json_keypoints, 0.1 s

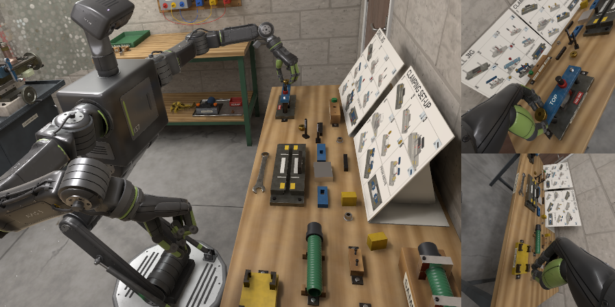R 454 -449 201, 35 -20 -91, 40 91 -4, 0, tips 14 37 123, 19 48 125, 6 44 68, -10 41 60, -22 40 55. L 423 602 100, -2 -1 -100, -95 31 1, 28, tips 16 -25 124, 24 -68 125, 5 -68 125, -10 -42 58, -22 -41 53. Base. Camera 748 -837 703, -34 77 -54, 94 33 -12
{"right": {"points": [411.2, -424.9, 310.8, 449.5, -457.7, 201.5, 457.6, -439.4, 200.7], "thumb": [13.8, 37.3, 123.0], "index": [18.7, 48.2, 124.7], "middle": [6.1, 43.8, 68.1], "ring": [-9.8, 41.4, 60.3], "little": [-21.8, 39.6, 54.8]}, "left": {"points": [425.1, 603.9, 219.5, 400.4, 609.9, 99.8, 446.0, 595.1, 99.2], "thumb": [15.8, -24.9, 124.2], "index": [24.2, -67.7, 124.9], "middle": [5.5, -68.0, 125.0], "ring": [-9.7, -41.7, 57.9], "little": [-21.8, -41.0, 52.7]}, "base": [0.0, 0.0, 0.000]}

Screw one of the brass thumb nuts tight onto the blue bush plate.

{"right": {"points": [409.4, -425.2, 311.7, 447.7, -458.0, 202.4, 455.8, -439.7, 201.5], "thumb": [14.8, 40.3, 122.1], "index": [18.3, 50.2, 124.7], "middle": [6.1, 43.8, 68.0], "ring": [-10.0, 41.6, 60.5], "little": [-21.0, 40.1, 55.5]}, "left": {"points": [422.9, 603.1, 220.7, 398.8, 600.8, 100.9, 445.4, 603.4, 100.6], "thumb": [16.2, -27.0, 123.8], "index": [24.2, -67.5, 124.9], "middle": [5.5, -68.0, 124.9], "ring": [-9.8, -41.7, 58.0], "little": [-21.6, -40.9, 52.7]}, "base": [-0.1, 0.0, -0.001]}
